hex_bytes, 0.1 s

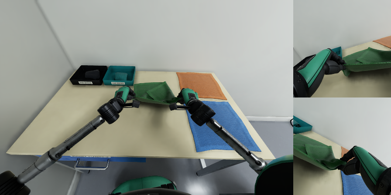R 188 438 394, -8 88 47, 15 -46 88, 0, tips 14 38 125, 22 52 126, 6 51 126, -13 48 122, -27 49 109. L -70 433 404, 34 82 47, 14 45 -88, 0, tips 15 -46 125, 23 -54 127, 2 -49 126, -12 -47 121, -28 -49 109. Base. Head -8 42. Camera 1329, 1 73 68, 100 -1 0

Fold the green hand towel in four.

7F77A08048157FB80AFFF8008008008008008008008008008008008008008008007E18668067E67F97FEFEB800800800800800800800800800800800800800800800800800800800800
